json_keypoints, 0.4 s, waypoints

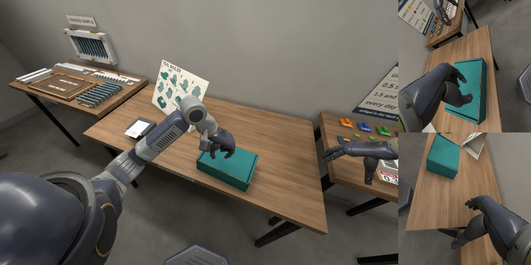R 523 -352 174, -11 -11 -99, 52 84 -15, 96, tips 15 -12 123, 21 106 124, 4 106 125, -12 107 122, -28 105 102. L 447 63 156, -3 7 -100, -41 91 8, 19, tips 15 -23 125, 16 -71 126, 6 -44 74, -10 -40 66, -22 -39 60. Base. Head 20 46. Camera 110 26 627, 65 24 -72, 34 -94 0
{"right": {"points": [536.5, -339.1, 292.4, 492.6, -401.1, 182.9, 553.1, -303.8, 164.9], "thumb": [15.1, -12.3, 122.9], "index": [20.9, 105.6, 124.2], "middle": [3.9, 105.9, 125.2], "ring": [-12.5, 106.9, 121.6], "little": [-28.3, 104.7, 102.1]}, "left": {"points": [450.1, 54.4, 275.6, 438.7, 80.9, 157.4, 454.7, 45.2, 154.4], "thumb": [15.2, -22.9, 124.6], "index": [15.6, -70.5, 125.6], "middle": [6.2, -43.6, 74.3], "ring": [-9.8, -40.1, 66.4], "little": [-21.6, -38.9, 59.9]}, "base": [0.0, 0.0, 0.000], "head": [0.347, 0.800]}

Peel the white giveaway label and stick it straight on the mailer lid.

{"right": {"points": [538.0, -352.8, 293.2, 498.2, -420.0, 185.2, 556.6, -321.8, 164.9], "thumb": [14.4, -11.6, 122.6], "index": [20.7, 105.6, 124.2], "ring": [-12.5, 107.0, 121.6], "little": [-28.6, 104.8, 102.3]}, "left": {"points": [450.1, 54.5, 275.4, 442.7, 72.2, 156.5, 450.9, 54.0, 155.0], "thumb": [16.3, -42.5, 120.1], "index": [17.7, -51.2, 120.6], "middle": [6.2, -43.5, 70.8], "ring": [-9.8, -40.1, 62.7], "little": [-21.0, -38.9, 57.4]}, "head": [0.346, 0.800]}
